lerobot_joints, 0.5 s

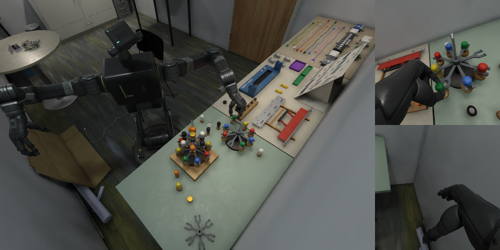R joints 116 89 -68 115 -86 90 -140, 397 -399 280, 3 20 -98, 99 -15 0, 96, tips 15 -12 123, 21 106 124, 4 106 125, -13 107 122, -28 104 102. L joints 113 119 -95 125 68 -66 60, 337 526 110, 21 -22 -95, -71 -71 0, 9, tips 15 -30 124, 15 -63 125, 7 -45 63, -10 -43 56, -22 -42 50. Torso joints 200. Base. Camera 939 181 913, -60 7 -80, 20 98 -6
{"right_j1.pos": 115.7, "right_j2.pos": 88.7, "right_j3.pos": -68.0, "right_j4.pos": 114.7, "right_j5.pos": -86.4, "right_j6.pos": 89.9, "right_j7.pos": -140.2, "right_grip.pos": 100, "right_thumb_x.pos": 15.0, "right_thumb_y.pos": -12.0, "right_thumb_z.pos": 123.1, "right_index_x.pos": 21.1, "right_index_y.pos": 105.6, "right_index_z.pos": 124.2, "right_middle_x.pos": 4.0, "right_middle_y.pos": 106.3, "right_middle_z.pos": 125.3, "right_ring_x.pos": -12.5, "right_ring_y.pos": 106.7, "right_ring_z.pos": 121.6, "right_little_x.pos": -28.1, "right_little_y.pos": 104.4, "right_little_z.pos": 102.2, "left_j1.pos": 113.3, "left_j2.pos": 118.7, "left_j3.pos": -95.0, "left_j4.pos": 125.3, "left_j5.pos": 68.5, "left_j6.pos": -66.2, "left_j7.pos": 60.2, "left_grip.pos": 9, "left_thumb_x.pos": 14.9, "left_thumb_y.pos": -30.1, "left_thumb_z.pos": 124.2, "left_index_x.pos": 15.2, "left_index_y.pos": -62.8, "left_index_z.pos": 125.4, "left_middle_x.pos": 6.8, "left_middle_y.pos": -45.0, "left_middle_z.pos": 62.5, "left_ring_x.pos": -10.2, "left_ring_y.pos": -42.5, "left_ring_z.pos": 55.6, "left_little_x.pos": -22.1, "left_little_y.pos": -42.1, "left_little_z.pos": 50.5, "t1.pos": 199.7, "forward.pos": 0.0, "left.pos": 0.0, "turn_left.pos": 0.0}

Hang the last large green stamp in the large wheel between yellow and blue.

{"right_j1.pos": 115.8, "right_j2.pos": 88.7, "right_j3.pos": -68.0, "right_j4.pos": 114.8, "right_j5.pos": -86.4, "right_j6.pos": 89.9, "right_j7.pos": -140.2, "right_grip.pos": 100, "right_thumb_x.pos": 14.9, "right_thumb_y.pos": -12.0, "right_thumb_z.pos": 123.1, "right_index_x.pos": 21.1, "right_index_y.pos": 105.6, "right_index_z.pos": 124.3, "right_middle_x.pos": 3.9, "right_middle_y.pos": 106.3, "right_middle_z.pos": 125.3, "right_ring_x.pos": -12.6, "right_ring_y.pos": 106.7, "right_ring_z.pos": 121.6, "right_little_x.pos": -28.2, "right_little_y.pos": 104.3, "right_little_z.pos": 102.2, "left_j1.pos": 112.3, "left_j2.pos": 114.1, "left_j3.pos": -97.2, "left_j4.pos": 123.1, "left_j5.pos": 66.0, "left_j6.pos": -64.3, "left_j7.pos": 63.8, "left_grip.pos": 0, "left_thumb_x.pos": 16.0, "left_thumb_y.pos": -41.6, "left_thumb_z.pos": 121.2, "left_index_x.pos": 16.7, "left_index_y.pos": -51.9, "left_index_z.pos": 122.4, "left_middle_x.pos": 6.7, "left_middle_y.pos": -45.0, "left_middle_z.pos": 62.5, "left_ring_x.pos": -10.6, "left_ring_y.pos": -42.0, "left_ring_z.pos": 56.0, "left_little_x.pos": -21.5, "left_little_y.pos": -41.7, "left_little_z.pos": 51.0, "t1.pos": 199.7, "forward.pos": 0.0, "left.pos": -0.1, "turn_left.pos": 0.0}
